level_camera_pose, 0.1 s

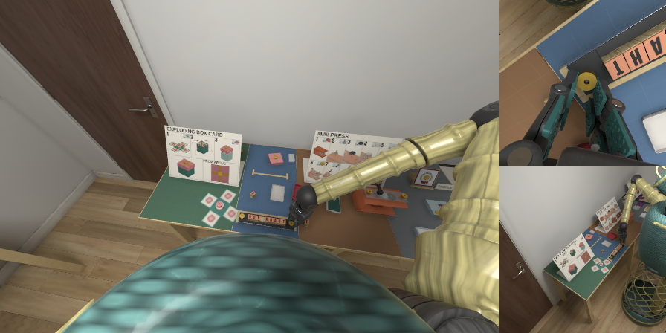R 213 773 291, 0 100 0, -54 0 84, 22. Base. Camera 820, 0 78 62, 100 0 0
R553693323500600500446500584022 B500500500

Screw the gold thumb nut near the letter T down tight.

R554693321500600500486500599017
